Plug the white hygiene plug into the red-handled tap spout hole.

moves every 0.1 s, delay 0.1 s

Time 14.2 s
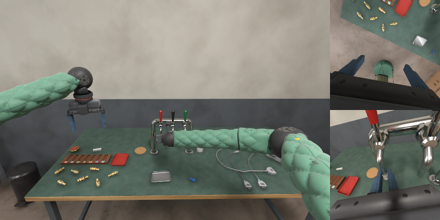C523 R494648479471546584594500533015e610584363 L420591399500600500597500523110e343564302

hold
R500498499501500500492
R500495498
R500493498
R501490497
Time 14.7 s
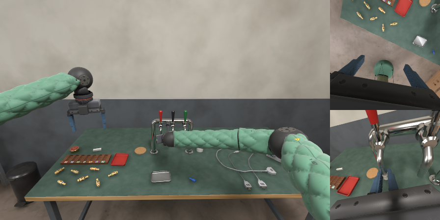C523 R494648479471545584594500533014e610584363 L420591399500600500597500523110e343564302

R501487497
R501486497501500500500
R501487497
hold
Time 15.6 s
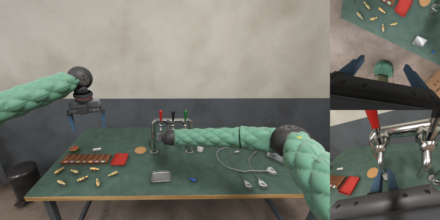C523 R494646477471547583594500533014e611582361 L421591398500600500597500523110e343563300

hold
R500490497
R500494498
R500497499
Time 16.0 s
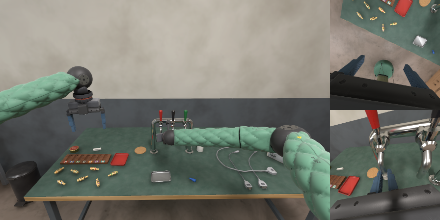C523 R494646477471547584594500533014e611582361 L421590398500600500597500523110e343563300

R500500500
hold
hold
hold
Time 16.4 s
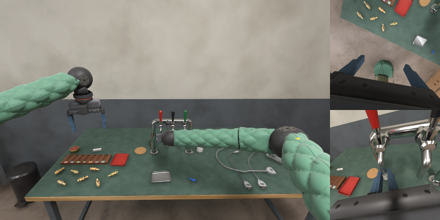C523 R494646479471545584594500533014e610584363 L420591399500600500597500523110e343564302

R500501499
R500500499500500500525
R500499499
R500498499
hold
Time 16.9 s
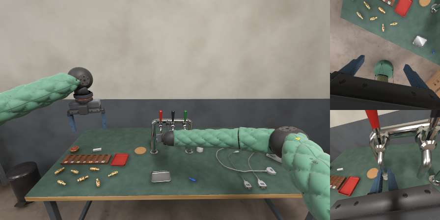C523 R494646479470545584594500533016e610584363 L420591399500600500597500523110e343564302

R500498498500500500505
R502498492
R505497485500500500510
R510498473
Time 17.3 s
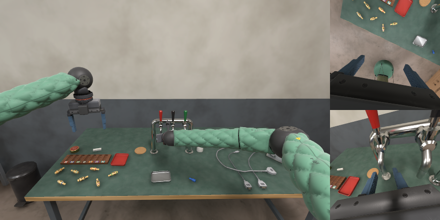C523 R494646478470545584594500533043e611583362 L420591399500600500597500523110e343564302

R513498464500500500510
R514499459
R513499460500500500503e518501491
R510499470
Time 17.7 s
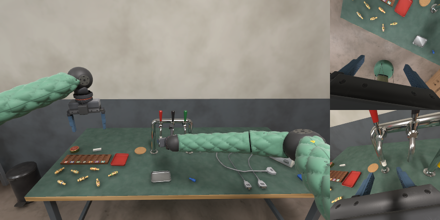C523 R499646464471546584594500533063e621584358 L420591399500600500597500523110e343564302

R506498481
hold
R500499497
hold
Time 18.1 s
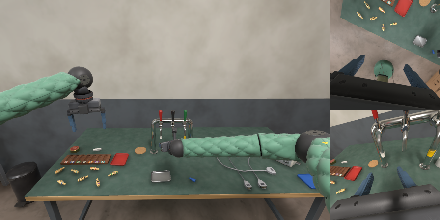C523 R502646456471545584594500533066e627583355 L420590399500600500597500523110e343564303

hold
hold
hold
R499497499
R498497499
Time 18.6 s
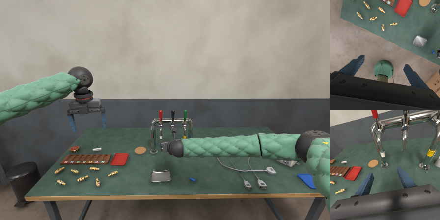C523 R502646455471546584594500533066e627583355 L420590399500600500597500523110e343564303

hold
hold
hold
hold
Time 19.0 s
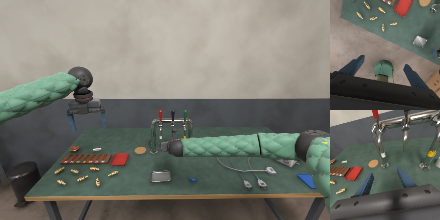C523 R501646455471546584594500533066e627583355 L420590399500600500597500523110e343564303

hold
hold
hold
hold
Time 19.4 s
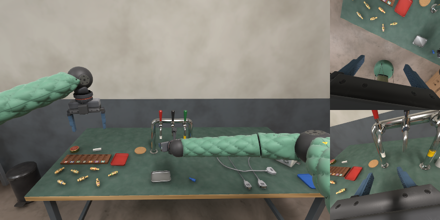C523 R501646455471546584594500533066e627583355 L420590399500600500597500523110e343564303

hold
hold
hold
hold
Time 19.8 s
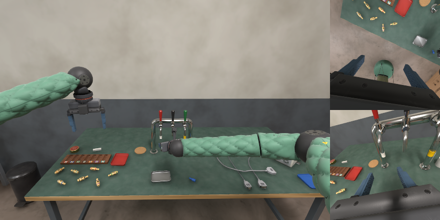C523 R501646455471546584594500533066e627583355 L420590399500600500597500523110e343564303

done
